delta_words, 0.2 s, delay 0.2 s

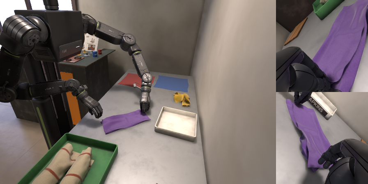R -224 532 709, 9 99 -4, 94 -10 -34, 40, tips 13 13 104, 18 66 105, 4 66 105, -10 66 103, -23 68 92. L 41 563 798, -2 99 -14, 12 14 98, 0, tips 11 -36 105, 15 -43 105, 4 -44 106, -11 -39 102, -23 -40 92. Base. Camera 1383, 1 48 88, 100 -3 0

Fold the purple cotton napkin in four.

R right 0 close 1t500500500i500500500m500501500r500500500l500501500 L up 9 near 4 tipaway 1t504473488i502514494m500508496r500500500l500500500 B500500500
